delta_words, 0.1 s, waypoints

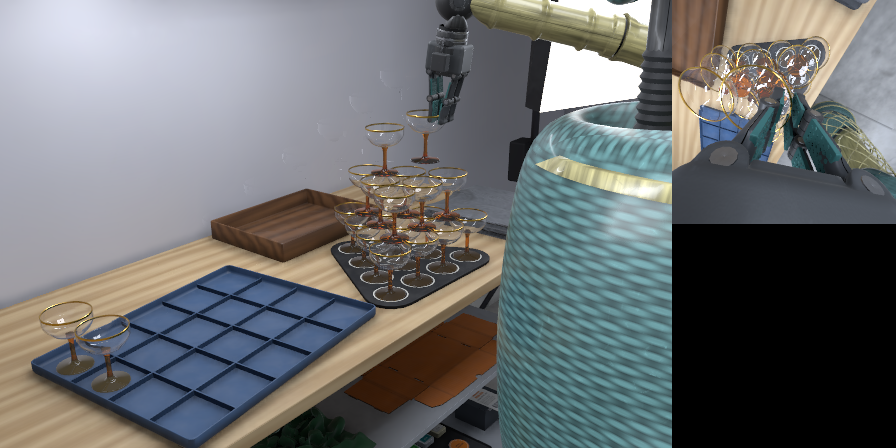R 214 276 1441, -10 99 7, 81 13 -57, 11. Camera 631, -1 34 94, 100 3 0

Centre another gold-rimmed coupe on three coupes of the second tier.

R right 1 down 18 away 1 tipaway 0 close 11
